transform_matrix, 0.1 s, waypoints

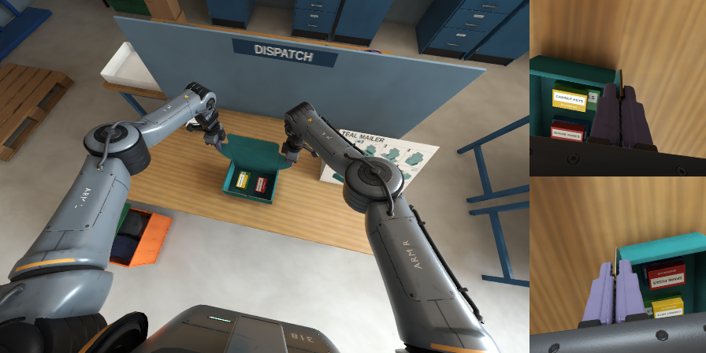R 586 -41 997, -3 0 -100, -100 7 3, 6. L 604 297 996, -4 0 -100, 100 -4 -4, 6. Base. Head 10 69. Camera 215 10 1720, 36 6 -93, 18 -98 0
right matrix: -0.068 -0.997 -0.033 0.586 -0.998 0.068 -0.003 -0.041 0.005 0.032 -0.999 0.997; gripper: 0.006
left matrix: 0.043 0.998 -0.036 0.604 0.999 -0.043 0.003 0.297 0.002 -0.036 -0.999 0.996; gripper: 0.006
base: 0.000 0.000 0.000
head: 0.176 1.201

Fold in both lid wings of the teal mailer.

right matrix: -0.445 -0.895 0.001 0.565 -0.895 0.445 -0.004 -0.035 0.003 -0.002 -1.000 0.997; gripper: 0.000
left matrix: -0.351 0.936 0.003 0.584 0.936 0.351 -0.001 0.293 -0.002 0.002 -1.000 0.996; gripper: 0.000
head: 0.172 1.201
